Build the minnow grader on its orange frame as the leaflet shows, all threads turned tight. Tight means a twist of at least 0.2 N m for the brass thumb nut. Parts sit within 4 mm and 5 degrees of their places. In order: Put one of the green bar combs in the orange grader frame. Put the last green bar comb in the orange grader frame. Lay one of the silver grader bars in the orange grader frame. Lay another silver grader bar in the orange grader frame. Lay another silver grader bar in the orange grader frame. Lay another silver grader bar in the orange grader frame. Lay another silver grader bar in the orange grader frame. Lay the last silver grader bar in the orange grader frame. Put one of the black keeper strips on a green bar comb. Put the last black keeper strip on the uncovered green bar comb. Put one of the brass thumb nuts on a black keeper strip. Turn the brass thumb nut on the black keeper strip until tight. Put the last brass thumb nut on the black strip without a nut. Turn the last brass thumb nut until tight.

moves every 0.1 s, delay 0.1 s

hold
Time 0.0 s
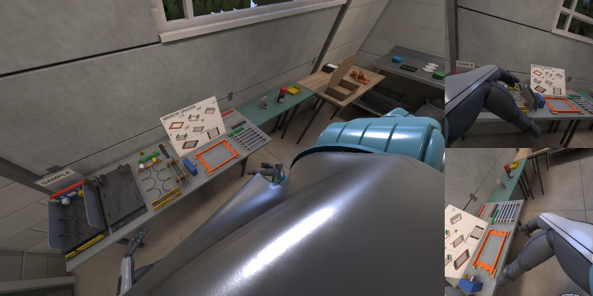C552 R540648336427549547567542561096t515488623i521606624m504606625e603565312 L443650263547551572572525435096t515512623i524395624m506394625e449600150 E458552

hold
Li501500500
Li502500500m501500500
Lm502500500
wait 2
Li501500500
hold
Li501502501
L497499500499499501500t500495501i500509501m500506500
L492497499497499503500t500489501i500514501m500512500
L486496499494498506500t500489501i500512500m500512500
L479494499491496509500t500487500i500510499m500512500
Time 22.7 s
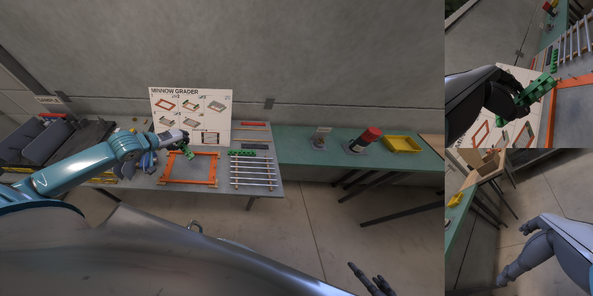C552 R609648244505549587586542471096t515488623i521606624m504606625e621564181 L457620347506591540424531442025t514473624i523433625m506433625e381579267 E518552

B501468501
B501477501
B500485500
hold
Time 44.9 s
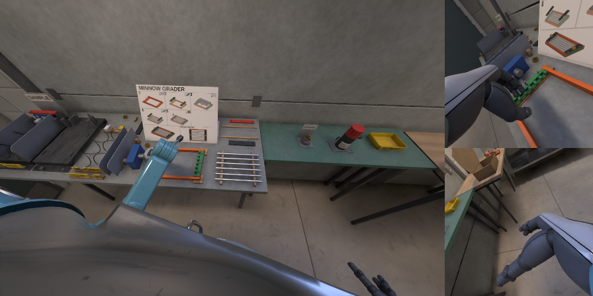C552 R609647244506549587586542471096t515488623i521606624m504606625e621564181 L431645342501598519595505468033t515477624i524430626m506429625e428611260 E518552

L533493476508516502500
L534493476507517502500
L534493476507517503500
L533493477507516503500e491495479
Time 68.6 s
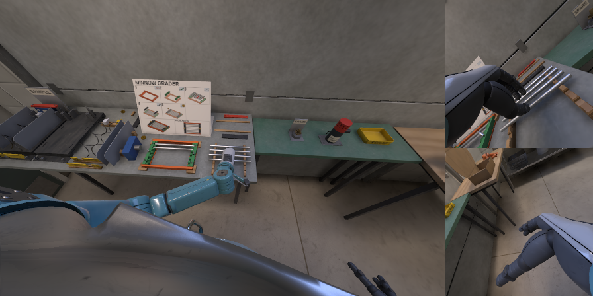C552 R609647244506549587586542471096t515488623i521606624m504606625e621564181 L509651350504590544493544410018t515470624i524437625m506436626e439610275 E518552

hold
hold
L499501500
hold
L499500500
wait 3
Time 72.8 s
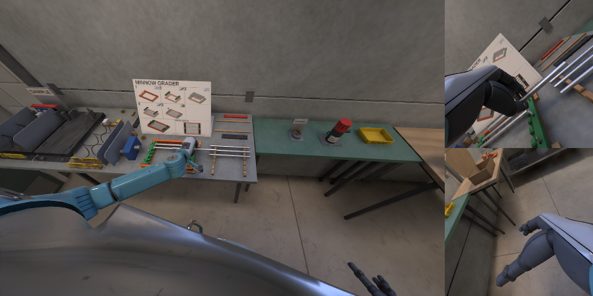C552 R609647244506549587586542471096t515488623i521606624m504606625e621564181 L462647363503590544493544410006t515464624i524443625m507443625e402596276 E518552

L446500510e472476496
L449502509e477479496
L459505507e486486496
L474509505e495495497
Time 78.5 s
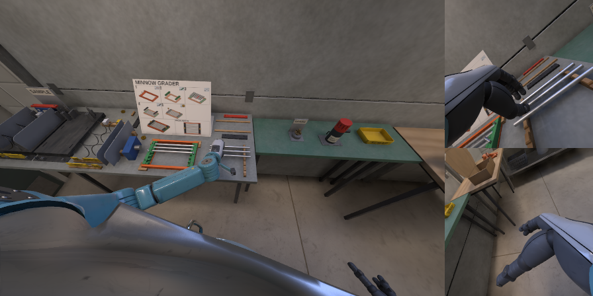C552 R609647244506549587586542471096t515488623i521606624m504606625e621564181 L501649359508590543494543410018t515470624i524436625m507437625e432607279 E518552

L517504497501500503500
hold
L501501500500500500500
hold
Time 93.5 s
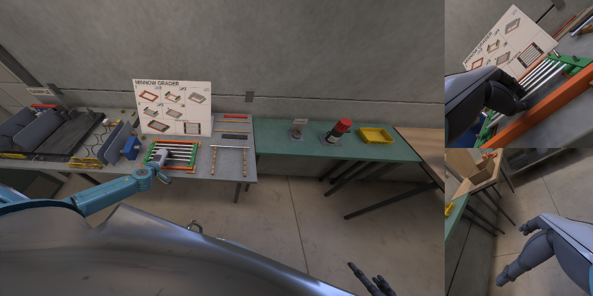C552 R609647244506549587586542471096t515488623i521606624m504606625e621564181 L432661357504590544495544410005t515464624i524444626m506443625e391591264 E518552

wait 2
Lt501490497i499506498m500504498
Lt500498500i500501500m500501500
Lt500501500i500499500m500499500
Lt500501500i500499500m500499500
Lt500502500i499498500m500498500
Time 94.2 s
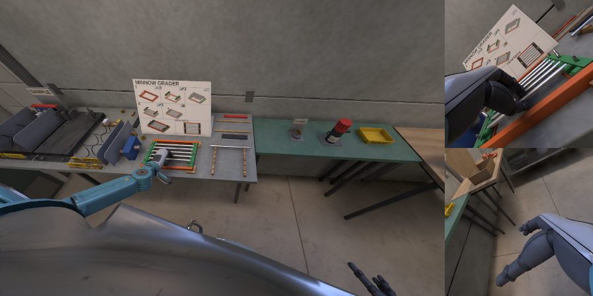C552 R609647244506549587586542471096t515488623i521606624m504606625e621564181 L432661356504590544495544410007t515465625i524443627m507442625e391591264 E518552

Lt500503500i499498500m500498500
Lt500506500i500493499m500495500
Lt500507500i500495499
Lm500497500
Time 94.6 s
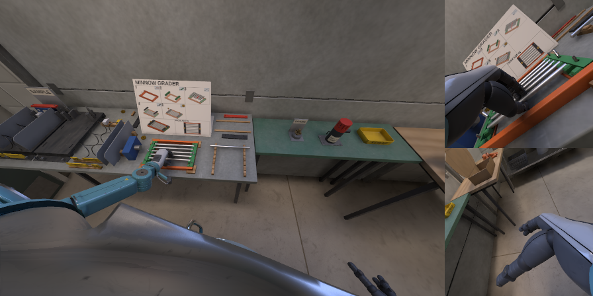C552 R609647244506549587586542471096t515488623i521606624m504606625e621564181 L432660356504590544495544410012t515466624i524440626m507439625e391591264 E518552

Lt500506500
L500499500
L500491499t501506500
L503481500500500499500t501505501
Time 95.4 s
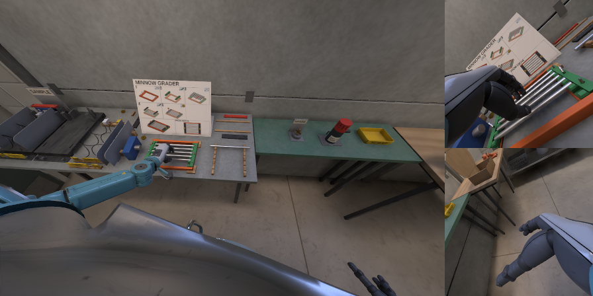C552 R609648244506549587586542471096t515488623i521606624m504606625e621564181 L437650357505590544496544410022t515474625i524436625m507437625e388586267 E518552

L555497512500501497500e532525516
L555498512
L555498512500501498500
L555498511499501498500
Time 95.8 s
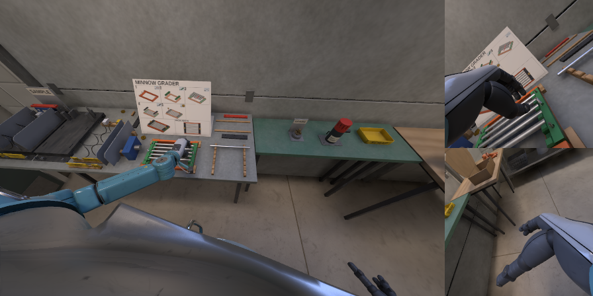C552 R609647244506549587586542471096t515488623i521606624m504606625e621564181 L459648362508590544496544410018t516470624i524437625m507437625e400596274 E518552

L555498511499501498500
L555498512e544512517
L555500512501501499500e546509517
L554502511501501500500
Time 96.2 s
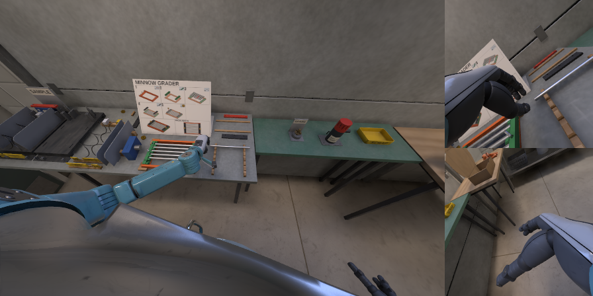C552 R609647244506549587586542471096t515488623i521606624m504606625e621564181 L483647367510590543496543410018t516470624i524437625m507437625e419603281 E518552

L552505510500500503500
L547506509500499505500
L535505507501499505500
L522504504501500504500
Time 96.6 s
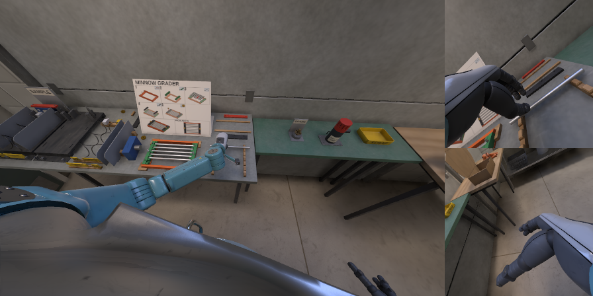C552 R609647244506549587586542471096t515488623i521606624m504606625e621564181 L505649372507590543494544410018t516470624i524437625m507437625e441605287 E518552

L510502502
hold
L499500500
hold
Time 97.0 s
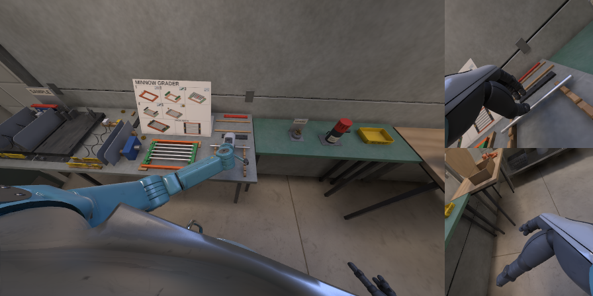C552 R609647244506549587586542471096t515488623i521606624m504606625e621564181 L511650373503590544493544411018t516470624i524437625m507437625e448604288 E518552

hold
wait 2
L499501500
hold
hold
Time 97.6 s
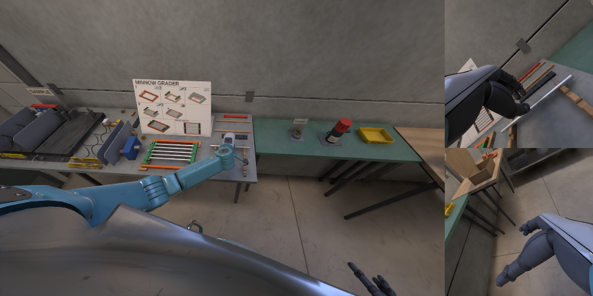C552 R609647244506549587586542471096t515488623i521606624m504606625e621564181 L510650373504590544493544411018t516470624i524437625m507437625e447604288 E518552

L500505505500499500500
L501510510
L502515509
L501517505499500500500
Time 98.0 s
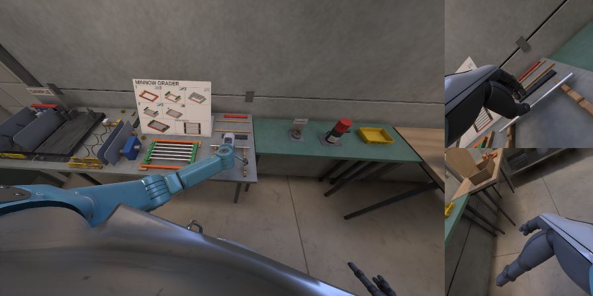C552 R609647244506549587586542471096t515488623i521606624m504606625e621564181 L510652375503590544494544411018t516470624i524437625m507437625e449603289 E518552

L500515502
L500511501
L500507500
L500502500
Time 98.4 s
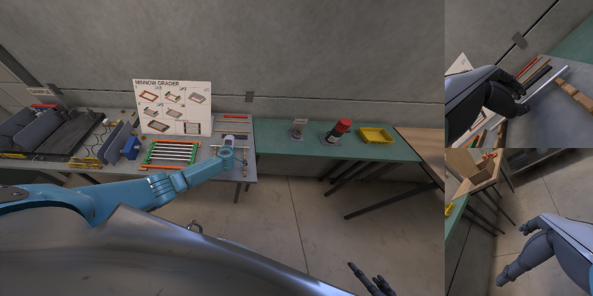C552 R609647244506549587586542471096t515488623i521606624m504606625e621564181 L510659377503590543494544410018t516470624i524437625m507437625e453603290 E518552

hold
hold
Lt499498500i500503500m500503500
Lt499496500i500505500m500505500
Lt500496500i500505500
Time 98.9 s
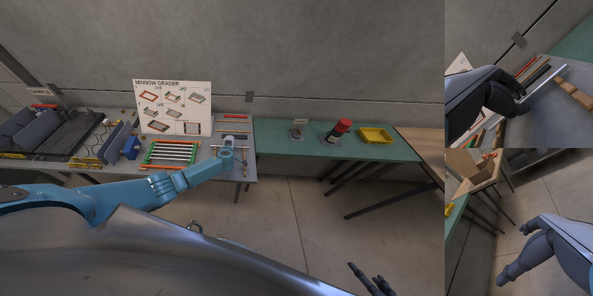C552 R609647244506549587586542471096t515488623i521606624m504606625e621564181 L510659377503590543494544410016t515469624i524438626m507438625e453602290 E518552

Lt500495500i500506500m500505500
Lt500496500i500506500m500505500
Lt500498500i500501500m500505500
Lt500496499i499503499m500501499
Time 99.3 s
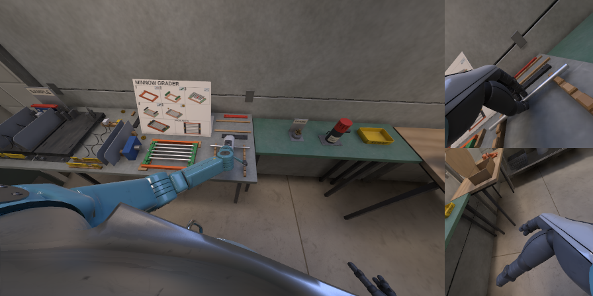C552 R609647244506549587586542471096t515488623i521606624m504606625e621564181 L510659377503590544494544410007t515466625i524443626m507443626e453603290 E518552

Lt501491497i499505498m499503498
Lt501485495i498508497m499505497
Lm499506497
L500499500t501485495i498509497m500507497
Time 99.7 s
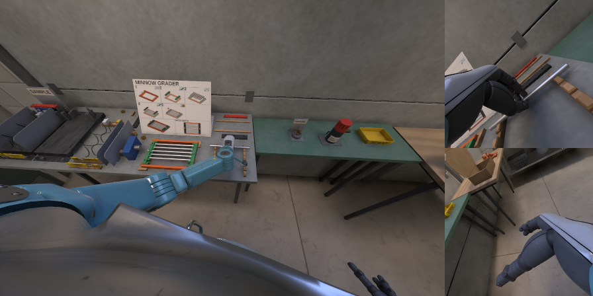C552 R609647244506549587586542471096t515488623i521606624m504606625e621564181 L510659377503590543494544410006t515464624i524443626m506443625e453603290 E518552

L500492500t502486495
L498483500e490500503
L490473498499500500500e478501502
L481466495497500501500e469502500
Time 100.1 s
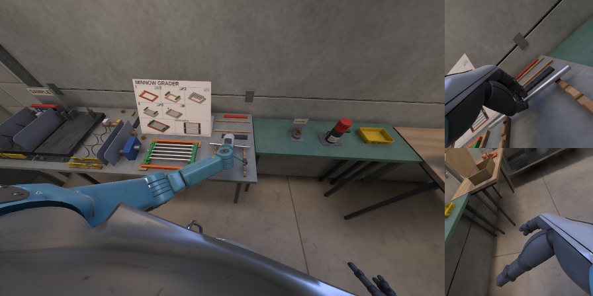C552 R609648244506549587586542471096t515488623i521606624m504606625e621564181 L510654376503590543494543410005t515464624i524444626m507443625e451603290 E518552

L474462492496500501500e464501500
L471460491495500500500e463497501
L469460491495500500500e464494502
L468460491495500500500e466492504
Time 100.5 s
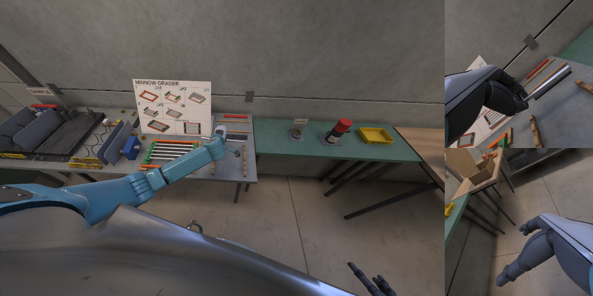C552 R609647244506549587586542471096t515488623i521606624m504606625e621564181 L499638373503593538494538408005t515464624i524444626m507443625e437603290 E518552

L468459491494499501500
L468459492494499501500
L469459492495500500500
L469460491495500500500
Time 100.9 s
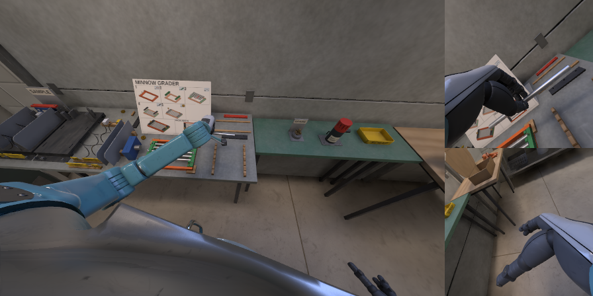C552 R609647244506549587586542471096t515488623i521606624m504606625e621563181 L485621368502595530493530405005t515464624i524444626m507443625e423599291 E518552

L471462492495500501500
L474466493495499501500e479483508
L480474495496499500500
L486482497
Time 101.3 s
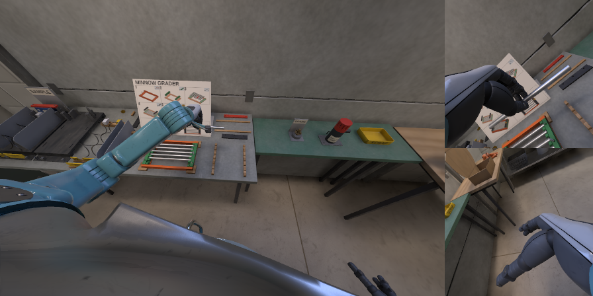C552 R609647244506549587586542471096t515488623i521606624m504606625e621564181 L474606365501597524493524403005t515464624i524444626m507443625e413593294 E518552

L493491499
hold
hold
L500500500
hold
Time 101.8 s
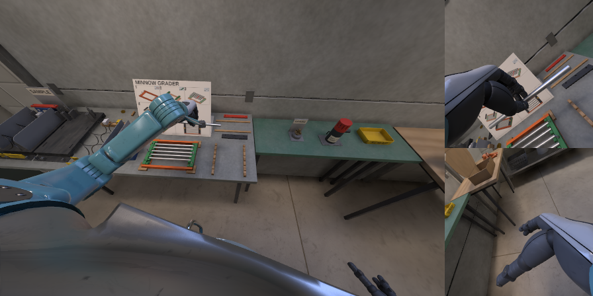C552 R609648244506549587586542471096t515488623i521606624m504606625e621564181 L471603364501597523494523403005t515464624i524444626m507443625e410590295 E518552

R500504500e500503501 L500504500e503507499
R500510500e501510502 L500510500e507517497
R500517500e501516502 L500517500499500500500e508526497
R500522500e501521502 L500523501e508530497
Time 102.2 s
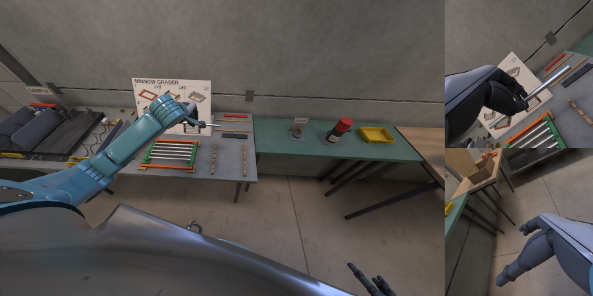C552 R609648243506549587586542471096t515488623i521606624m504606625e621563181 L471604363501597522494522403005t515464624i524444626m507443625e411591294 E518552

R500527500e499525502 L500528501e507532495
R500526500e499524502 L500527500e506530495
R500523500e500522502 L501522500e505527497
R500521500e501520503 L500520500e505525499
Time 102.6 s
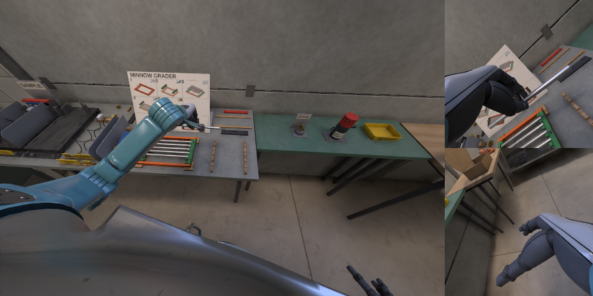C552 R609649241506549587586542471096t515488623i521606624m504606625e620564180 L470606362501598522493522403005t515464624i524444626m507443625e413594290 E518552

R500521500e501520503 L500521500e504526499
R500520500e502519503 L500521500e504526500
R500521500e502520503 L500521500e505527499
R500522500e501520503 L500521500e505527499
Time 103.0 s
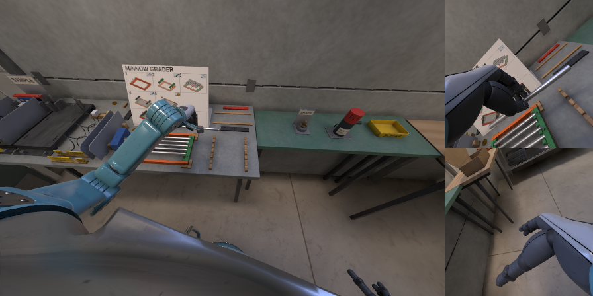C552 R608649239506549587586542471096t515488623i521606624m504606625e620563179 L469605360502598522494522403005t515464624i524444626m507443625e414596287 E518552

R500521500e501520503 L500520500e505526499
R500519500e502519504 L500519500e506526500
R500519500e503518504 L500518500e507527500
R500516500e504516505 L500515499e508527501
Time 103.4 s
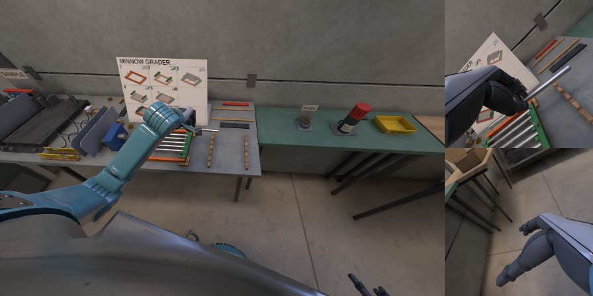C552 R607649237506549587586542471096t515488623i521606624m504606625e620563178 L469605357502598522494522403005t515464624i524444626m507443625e416598284 E518552

R500509500e503510504 L500509499e508520501
L500503500e507510499
L500499500
hold
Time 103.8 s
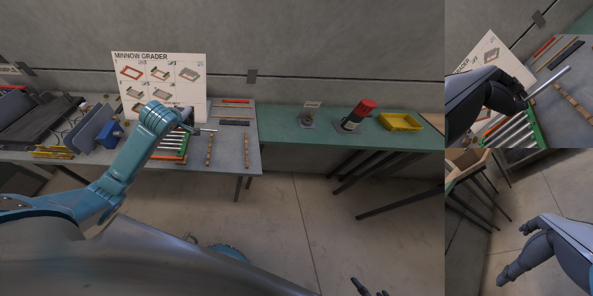C552 R607647235506549587586542471096t515488623i521606624m504606625e620562178 L468602355502598522494522403005t515464624i524444626m507443625e418602282 E518552

hold
R500501500
L497501499
L489503497499500500500
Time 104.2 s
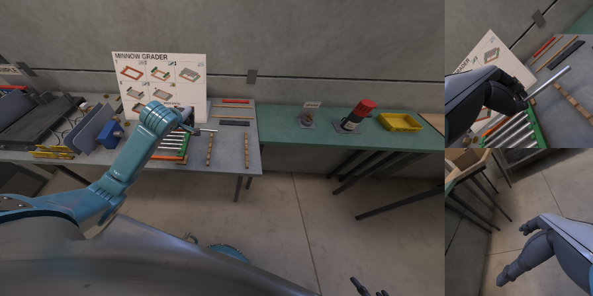C552 R607647235506549587586542471096t515488623i521606624m504606625e620562178 L468603355502598522494522403005t515464624i524444626m507443625e418602282 E518552

L477507494497500501500
L464511490494500501500t503486495m499507496
L455513487492500500500
L450514485492500500500
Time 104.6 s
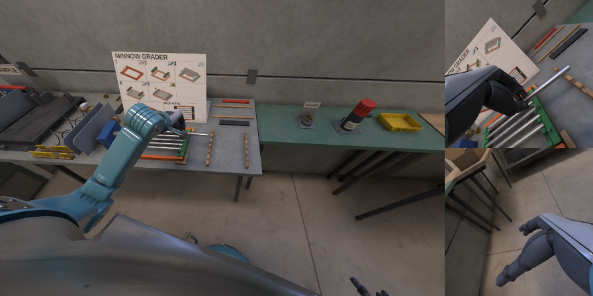C552 R607647235506549587586542471096t515488623i521606624m504606625e620562178 L456606352501599516493516402005t515464624i524444626m507444625e411601278 E518552

L449515485492500501500
L451515486492500501500
L457513488493500501500
L468509491495500501500
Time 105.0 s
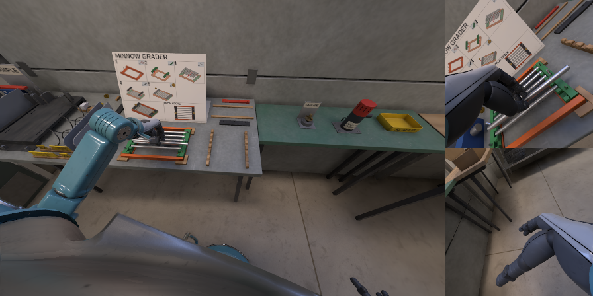C552 R607647235506549587586542471096t515488623i521606624m504606625e620562178 L436613345501600505493505400005t515464624i524444626m506444624e398596265 E518552

L480505495497499501500
L491503498498499501500
hold
hold
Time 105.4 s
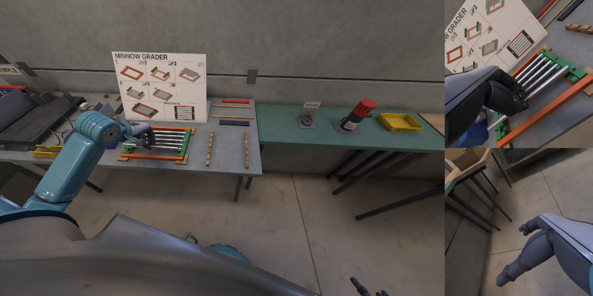C552 R607647235506549587586542471096t515488623i521606624m504606625e620562178 L428615343500600500494500400005t515464624i524444626m506444624e393594260 E518552

hold
hold
Lm499506498
L501500500
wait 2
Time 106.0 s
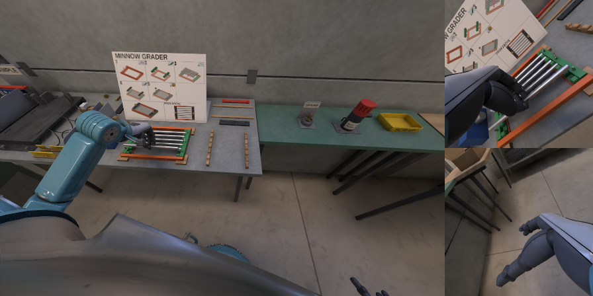C552 R607647235506549587586542471096t515488623i521606624m504606625e620562178 L428615343499600500494500400005t515464624i524444626m506444625e393594260 E518552

L500505500500500499500
L500510499
L499513499500501499500
L500512499500501499500
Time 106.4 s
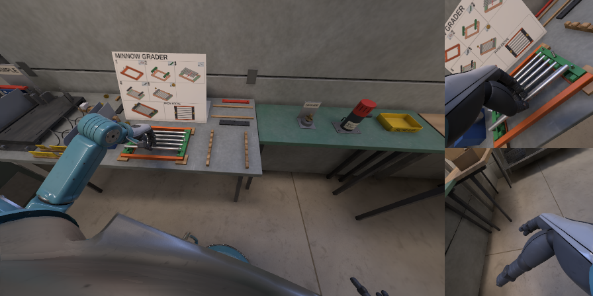C552 R607647235506549587586542471096t515488623i521606624m504606625e620562178 L428617343500600500494500400005t515464624i524444626m506444625e394595259 E518552

L500510500
L500509500
L500508500
L500507500
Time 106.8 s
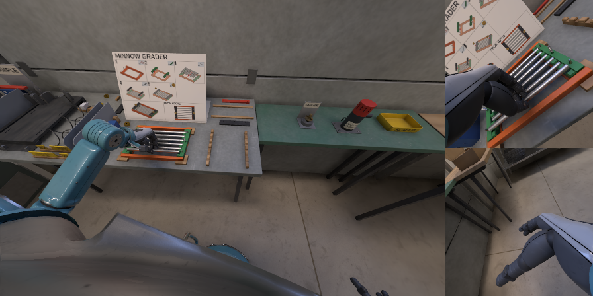C552 R607647235506549587586542471096t515488623i521606624m504606625e620562178 L428622343501600500493500400005t515464624i524444626m506444625e395596257 E518552

L500504500
hold
Lt501486495
hold
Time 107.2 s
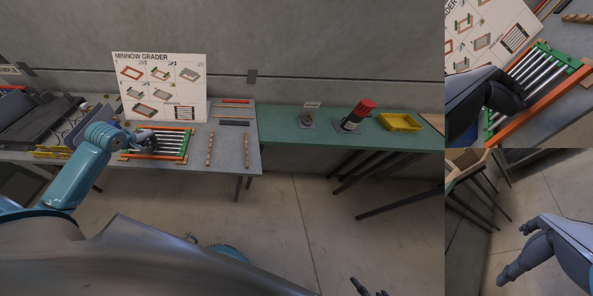C552 R607647235506549587586542471096t515488623i521606624m504606625e620562178 L428623343501600500493500400005t515464624i524444626m506444625e395596256 E518552

L500500500t501489497i499506498m500504498
Lt501496499i500502499m500502499
Lt500501500i500499500m500499500
Lt500501500i500498500
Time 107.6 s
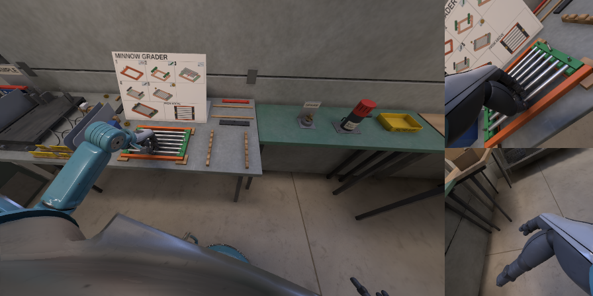C552 R607647235506549587586542471096t515488623i521606624m504606625e620562178 L428623343501600500493500400006t515465624i524444626m506444625e395596256 E518552

Lt500502500i500498500m500498500
Lt500503500i500497500m500497500
Lt500504500i500497500m500496500
Lt500505500
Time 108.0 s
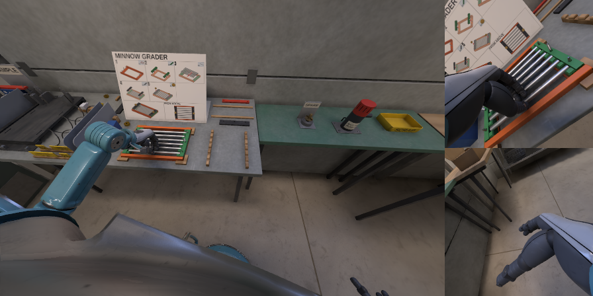C552 R607647235506549587586542471096t515488623i521606624m504606625e620562178 L428623343501600500493500400009t515465624i524441626m506442625e395596256 E518552

Lt500506500i500498500m500496500
Li500498500m500496501
L500499500t500507501
L500492500i500498500
L501483500t500506501m500497501
